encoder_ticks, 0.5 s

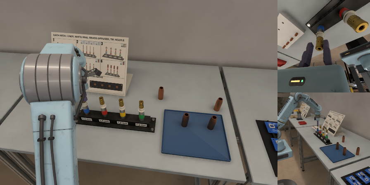R joints 0 33 17 91 -29 67 -150, 588 107 147, -1 0 -100, -47 -88 0, 29. Torso joints 504. Base. Camera 48 -173 717, 71 6 -70, 6 -100 -3
2047,2427,2240,3088,1717,2812,342,29,504,0,0,2048

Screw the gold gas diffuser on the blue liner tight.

2048,2429,2242,3084,1716,2818,333,0,504,0,0,2048
